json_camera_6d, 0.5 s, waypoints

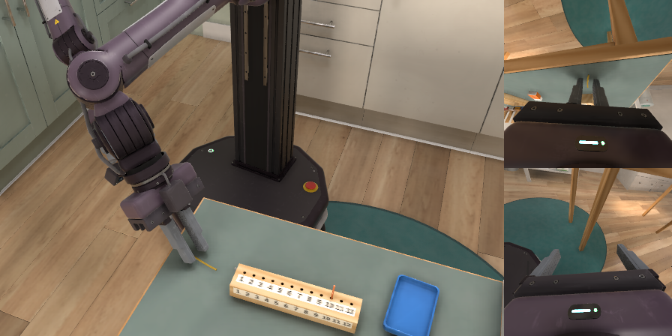R -263 -38 1179, 52 85 -12, -60 26 -76, 110. L -88 122 796, 43 85 30, 63 -52 58, 18. Camera 1447, 0 -74 -68
{"right": {"position": [-0.263, -0.038, 1.179], "rotation": [0.612, -0.462, -0.642, -0.600, 0.258, -0.757], "gripper": 0.110}, "left": {"position": [-0.088, 0.122, 0.796], "rotation": [-0.650, 0.062, 0.758, 0.626, -0.523, 0.579], "gripper": 0.018}}

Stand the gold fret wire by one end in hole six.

{"right": {"position": [-0.263, -0.038, 1.179], "rotation": [0.612, -0.461, -0.643, -0.600, 0.259, -0.757], "gripper": 0.110}, "left": {"position": [-0.087, 0.126, 0.799], "rotation": [-0.649, 0.062, 0.758, 0.626, -0.523, 0.579], "gripper": 0.018}}
